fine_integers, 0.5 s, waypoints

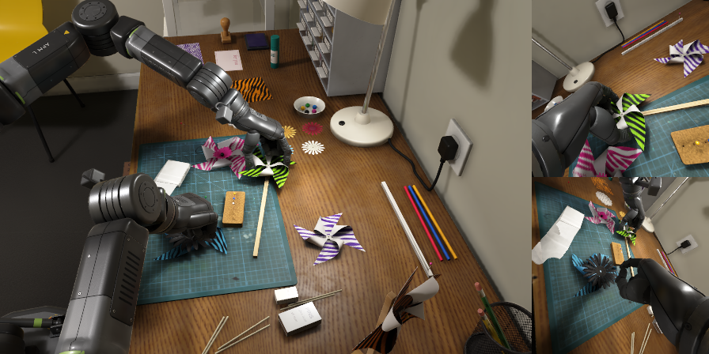R 499 -89 822, 0 0 -100, 74 67 0, 0, tips 33 78 94, 29 110 121, 5 40 64, -10 37 59, -22 38 55. L 692 130 773, 2 -21 -98, -100 6 -4, 37, tips 16 -11 124, 15 -82 125, 6 -43 73, -10 -41 65, -22 -39 59. Camera 520 -628 1454, 16 72 -68, 98 -22 0
49934,-8852,82197,-12806,-28676,-35,0,3254,7782,9413,2852,11011,12102,517,4008,6371,-975,3726,5853,-2214,3792,5457,69199,13033,77342,20522,-21889,2620,3653,1562,-1137,12430,1526,-8242,12542,613,-4338,7277,-967,-4088,6483,-2152,-3948,5897

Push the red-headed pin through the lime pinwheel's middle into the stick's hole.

49939,-8873,82180,-12806,-28680,-27,0,3275,7755,9422,2864,10925,12171,585,4070,6364,-971,3761,5899,-2197,3796,5448,69198,13044,76917,20528,-21872,2599,3797,1562,-986,12430,1527,-8351,12543,615,-4339,7288,-968,-4038,6535,-2119,-3951,5861
